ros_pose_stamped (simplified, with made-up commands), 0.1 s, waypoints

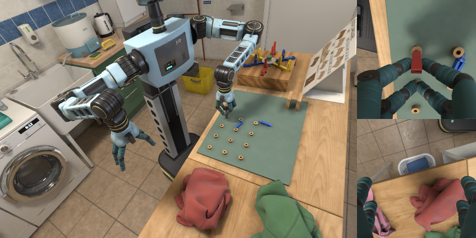R 361 -441 257, 0 0 -100, 0 100 0, 112, tips 19 -66 131, 19 66 131, -19 66 131, -19 -66 131. L 364 61 73, 0 0 -100, 96 27 0, 7, tips 18 11 130, 19 -11 131, -19 -5 131, -19 6 131. Base. Camera 840 -543 776, -62 40 -68, 68 71 -19
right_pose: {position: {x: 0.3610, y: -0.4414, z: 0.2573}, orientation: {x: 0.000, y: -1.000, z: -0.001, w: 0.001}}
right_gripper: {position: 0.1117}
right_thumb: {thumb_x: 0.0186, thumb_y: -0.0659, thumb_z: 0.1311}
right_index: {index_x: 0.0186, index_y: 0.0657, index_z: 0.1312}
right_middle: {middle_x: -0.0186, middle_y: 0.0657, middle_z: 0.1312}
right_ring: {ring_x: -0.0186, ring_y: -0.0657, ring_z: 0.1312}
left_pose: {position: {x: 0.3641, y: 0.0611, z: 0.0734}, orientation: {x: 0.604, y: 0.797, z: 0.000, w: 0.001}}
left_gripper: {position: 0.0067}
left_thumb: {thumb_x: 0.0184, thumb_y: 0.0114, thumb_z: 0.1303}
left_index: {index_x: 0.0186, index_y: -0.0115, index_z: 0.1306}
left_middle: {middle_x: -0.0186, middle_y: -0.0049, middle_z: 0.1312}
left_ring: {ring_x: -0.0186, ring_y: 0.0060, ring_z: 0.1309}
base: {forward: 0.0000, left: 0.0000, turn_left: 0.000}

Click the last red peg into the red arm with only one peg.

right_pose: {position: {x: 0.3610, y: -0.4411, z: 0.2573}, orientation: {x: 0.000, y: -1.000, z: 0.000, w: 0.000}}
left_pose: {position: {x: 0.3624, y: 0.1318, z: 0.1134}, orientation: {x: 0.599, y: 0.801, z: 0.001, w: -0.003}}
left_gripper: {position: 0.0000}
left_thumb: {thumb_x: 0.0184, thumb_y: -0.0169, thumb_z: 0.1126}
left_index: {index_x: 0.0186, index_y: 0.0289, index_z: 0.0988}
left_middle: {middle_x: -0.0186, middle_y: 0.0350, middle_z: 0.0957}
left_ring: {ring_x: -0.0186, ring_y: -0.0326, ring_z: 0.0975}
